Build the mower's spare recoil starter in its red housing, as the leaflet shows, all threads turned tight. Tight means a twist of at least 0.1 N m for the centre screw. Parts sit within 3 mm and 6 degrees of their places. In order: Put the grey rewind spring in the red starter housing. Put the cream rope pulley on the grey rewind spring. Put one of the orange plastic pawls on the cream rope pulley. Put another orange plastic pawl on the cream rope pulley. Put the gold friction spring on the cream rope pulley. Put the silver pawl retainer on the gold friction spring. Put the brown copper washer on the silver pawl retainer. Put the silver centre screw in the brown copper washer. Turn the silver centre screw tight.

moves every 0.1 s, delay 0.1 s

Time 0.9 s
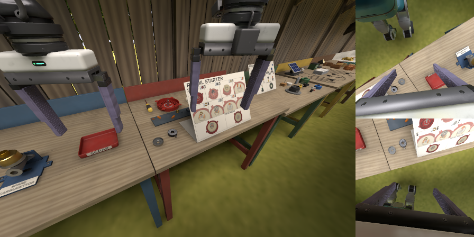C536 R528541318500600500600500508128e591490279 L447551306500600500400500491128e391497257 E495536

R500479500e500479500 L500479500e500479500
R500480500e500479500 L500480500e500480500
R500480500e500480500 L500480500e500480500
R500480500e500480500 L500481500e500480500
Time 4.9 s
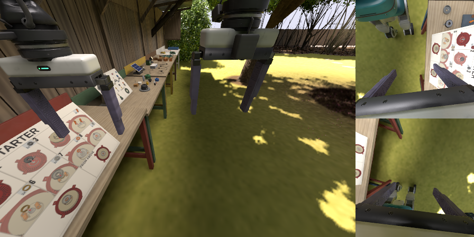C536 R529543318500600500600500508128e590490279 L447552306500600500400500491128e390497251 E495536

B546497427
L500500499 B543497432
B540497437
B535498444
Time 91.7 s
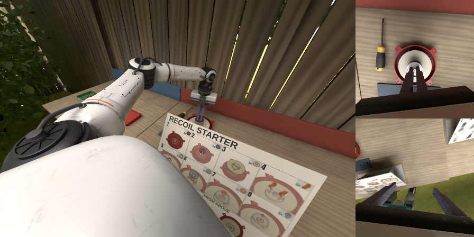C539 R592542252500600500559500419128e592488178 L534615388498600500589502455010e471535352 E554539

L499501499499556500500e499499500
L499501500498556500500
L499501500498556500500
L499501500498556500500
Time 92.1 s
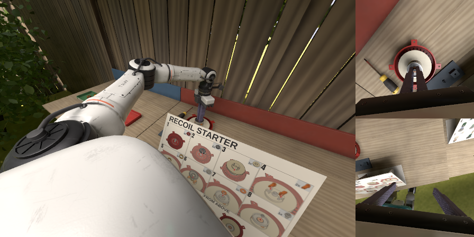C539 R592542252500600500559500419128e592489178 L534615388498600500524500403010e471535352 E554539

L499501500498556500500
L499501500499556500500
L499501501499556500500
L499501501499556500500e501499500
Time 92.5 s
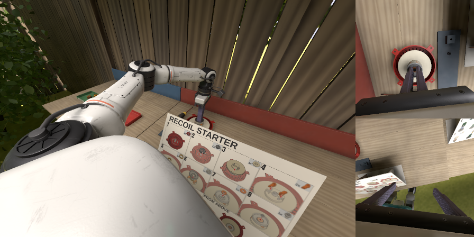C539 R592542252500600500559500419128e592489178 L534615388498600500442499418010e470537352 E554539

L499501501499556500500
L499501501499556500500
L499501501499556500500
L499501501499556500500
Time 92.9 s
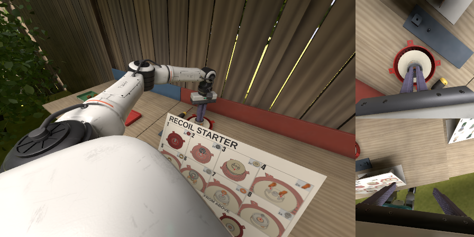C539 R592542252500600500559500419128e592489178 L534615388498600499400498491009e470537352 E554539

L500501501499556500500
L500501501499552500510
L500501501499532500506
L500501501500511500500
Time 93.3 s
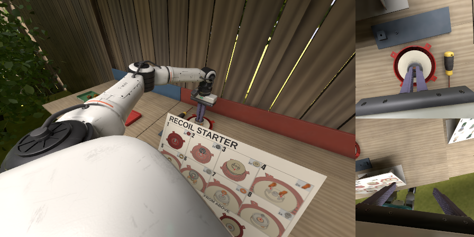C539 R592542252500600500559500419128e592489178 L533615388498600499426499567009e470538352 E554539

hold
hold
hold
L500500500500496500500
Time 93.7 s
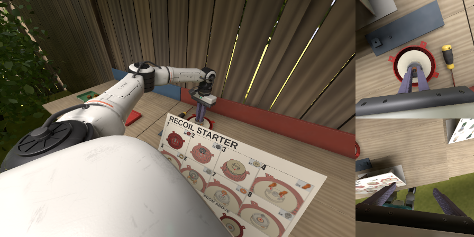C539 R592542252500600500559500419128e592488178 L533615388498600500433499574015e470538352 E554539

L500500500500475500500e500495499
L500500500501453500500
L501499500501444500500
L500500500501443500500
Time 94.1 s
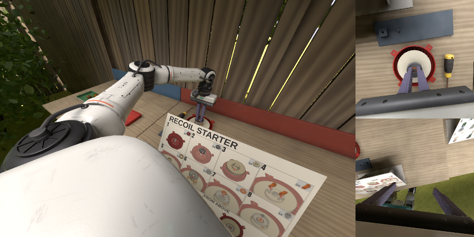C539 R592542252500600500559500419128e592488178 L533616388498600500411498545015e470537352 E554539

L500500500501442501500
L500500500501442501500
L500500500501443500500
L500500500502443500500
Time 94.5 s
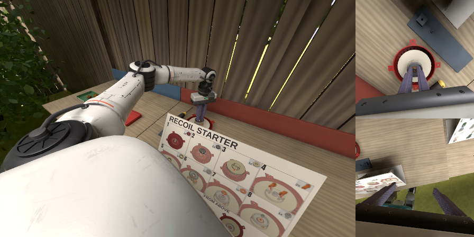C539 R592542252500600500559500419128e592489178 L534615388498600499409497460015e471537352 E554539

L500500500502442500500e500496500
L500500500501442500500
L500500500501442500500
L500500500501442500500
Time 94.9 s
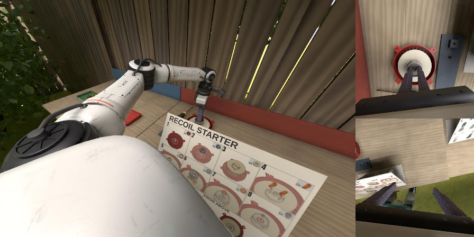C539 R592542252500600500559500419128e592488178 L533615388498600500473499404015e470535352 E554539

L500500500501443500500
L500500500501443501500e502495499
L500500500501442501500
L501500500502442500500
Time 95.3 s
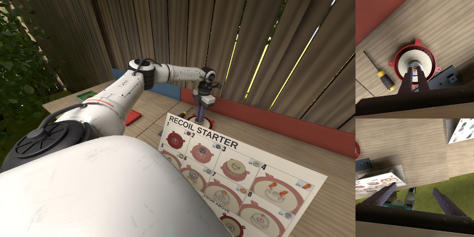C539 R592542252500600500559500419128e592488178 L533615388498600499557501418015e471535352 E554539

L500500500502442500500
L500500500501442500500
L500500500501442500500
L500500500501443501500
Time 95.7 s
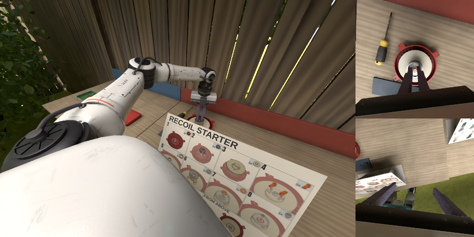C539 R592542252500600500559500419128e592488178 L534615388498600499600502492015e471534352 E554539

L500500500501443501500e502496499
L500500500501442500500
L500500500501442500500
L500500500501442501500
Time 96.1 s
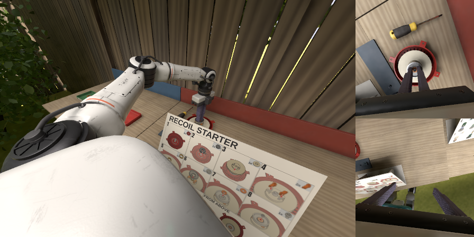C539 R592542252500600500559500419128e592488178 L534615388498600499569502572015e471533351 E554539

L500500500501442501500
L500500500501447501500
L500500500501467500500e502496500
hold
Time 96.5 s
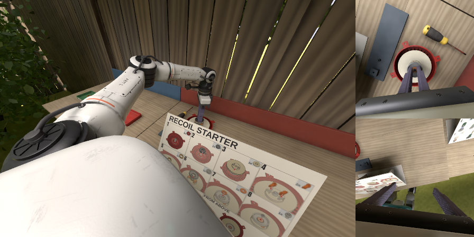C539 R592542252500600500559500419128e592488178 L533615388498600499491501600015e471533351 E554539

L500500500500498500500
hold
hold
L499500499
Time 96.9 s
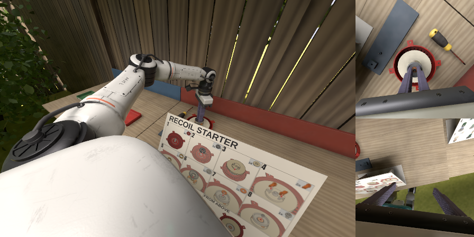C539 R592542252500600500559500419128e592488178 L534615388498600499480500598015e472532351 E554539

L499499499500501500485
hold
L500500500500500500500
hold
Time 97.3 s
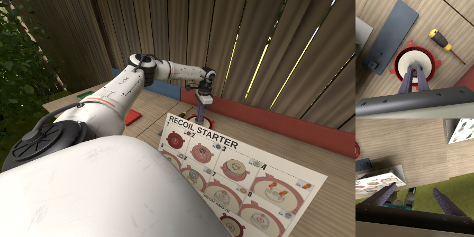C539 R592541252500600500559500419128e592488178 L533615388498600499481500598010e471532351 E554539

L500500500500504500500
L500500500499524500500
L500500500499546500500
L500500499499556499500
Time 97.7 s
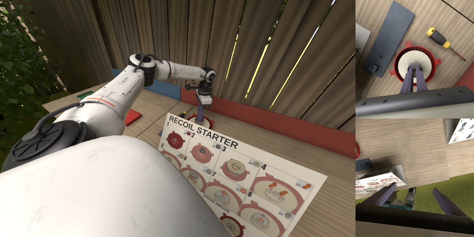C539 R592542252500600500559500419128e592488178 L533615388498600499497501600010e471532351 E554539

L500500499498558499500
L500500499498558500500
L500500499499558500500
L500500499499558500500e500500500
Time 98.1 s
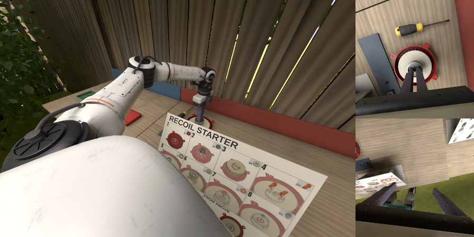C539 R592542252500600500559500419128e592488178 L533615388498600500574502567009e471533351 E554539

L500500499498558500500
L500500499498558500500
L499500499499557500500
L499500499499557500500
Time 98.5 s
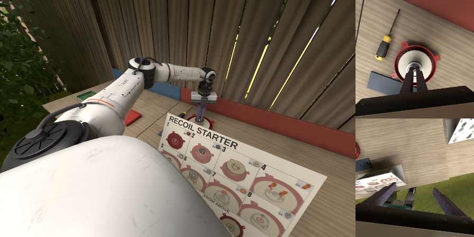C539 R592542252500600500559500419128e592488178 L534615388498600500599502485009e470534352 E554539

L499501499498558500500
L499501500498558500500e502499500
L499501500498558500500
L499501500499558500500
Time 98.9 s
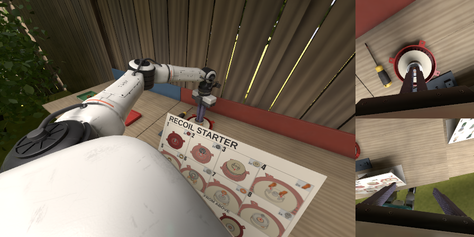C539 R592542252500600500559500419128e592489178 L534615388498600500551501414010e470535352 E554539

L499501500499558500500
L499501501498557500500
L499501501498557500500
L499501501499558500500
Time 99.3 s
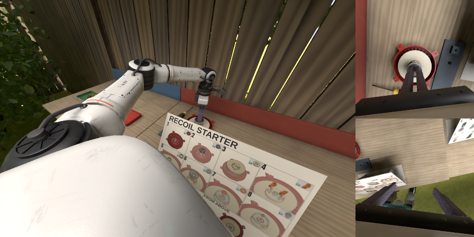C539 R592542252500600500559500419128e592488178 L534615387498600500466499406010e470536352 E554539

L499501501499558500500
L499501502499558500500e501499500
L499501502499558500500
L500501501499557500500
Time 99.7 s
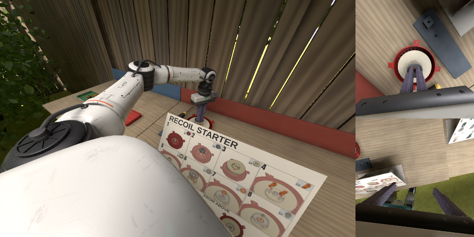C539 R592542252500600500559500419128e592488178 L533615387498600499406498467010e470536352 E554539

L500501501499557500500
L501500501499558500500
L501500501499554499510
L501500501499534499506
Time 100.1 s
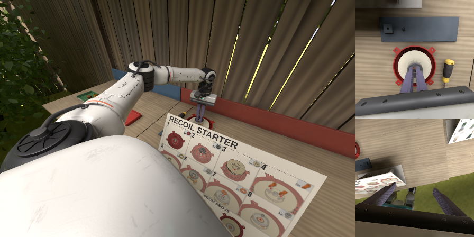C539 R592542252500600500559500419128e592488178 L533615387497600500414498551010e470537352 E554539

hold
hold
hold
L500500500500500500500
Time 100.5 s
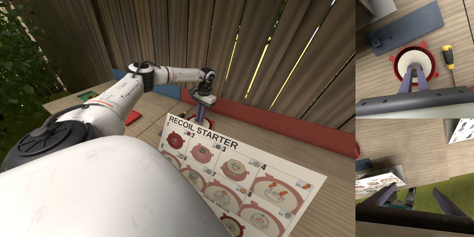C539 R592542252500600500559500419128e592488178 L533615388498600499433499575016e469538352 E554539

L500500500500496500500
L500500500500475500500e502497500
L500500500501454500500
L500499500502444501500
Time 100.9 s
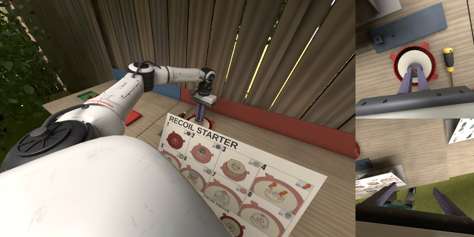C539 R592542252500600500559500419128e592488178 L533616388498600499422499563016e470537352 E554539

L500500500501442501500
L500500500501442500500
L500501500501443500500e501497500
L500500500501443500500
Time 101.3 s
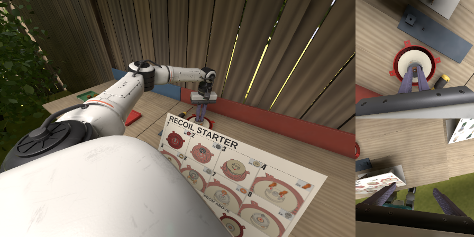C539 R592542252500600500559500419128e592488178 L533615388498600499402498481016e470537352 E554539

L501499500501442500500
L500500500502442500500
L500500500502442501500
L500500500501442501500
